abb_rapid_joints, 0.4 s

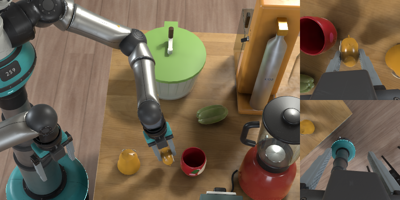R joints 98 31 -83 100 -81 100 -110, 397 -68 282, 0 0 -100, 0 -100 0, 80. L joints 49 44 -56 89 48 -88 11, 479 258 60, 20 14 -97, -40 -89 -21, 37. Torso joints 388. Camera 995 -283 1418, -43 39 -82, 67 74 0
T_ROB_R: MoveAbsJ [98.1,31.3,-83.0,100.0,-81.0,99.7,-110.1], vmax, fine, tool0;
T_ROB_R: g_MoveTo 80.0;
T_ROB_L: MoveAbsJ [49.1,43.7,-55.6,89.1,48.3,-88.2,10.7], vmax, fine, tool0;
T_ROB_L: g_MoveTo 37.2;
Set_torso [387.8];

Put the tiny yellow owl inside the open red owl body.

T_ROB_L: MoveAbsJ [33.7,59.1,-49.3,107.1,43.3,-68.8,23.0], vmax, fine, tool0;
T_ROB_L: g_MoveTo 33.5;
